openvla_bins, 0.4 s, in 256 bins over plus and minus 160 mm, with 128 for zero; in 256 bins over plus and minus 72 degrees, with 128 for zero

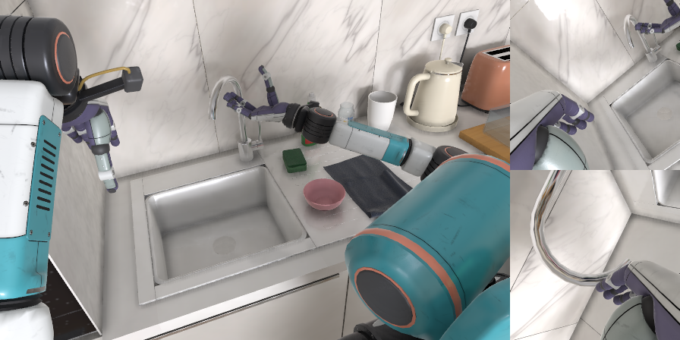R -22 -225 939, -58 -81 -11, -72 45 53, 93, tips 15 -10 122, 21 103 119, 4 105 123, -13 105 119, -28 102 98. L -214 -15 533, 9 79 60, 31 55 -77, 93, tips 15 10 122, 21 -103 119, 4 -105 123, -13 -106 119, -28 -101 98. Camera 1653, -9 -79 -60

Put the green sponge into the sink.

180 139 214 57 135 156 255 128 128 128 128 128 128 128 128 128 128 128 128 128 128 128 128 128 128 128 128 128 255 128 128 128 128 128 128 128 128 128 128 128 128 128 128 128
